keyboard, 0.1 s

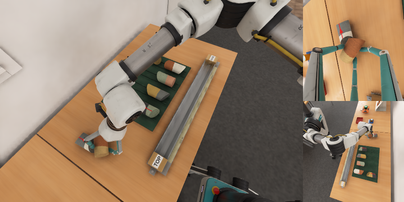R -191 553 125, -43 89 -11, 86 45 24, 49, tips 0 -40 200, 20 18 199, -20 18 199. Base. Camera 584, -1 86 51, 100 1 0

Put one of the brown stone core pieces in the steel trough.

> d3 r14 w11 i1 q2 l1 x15
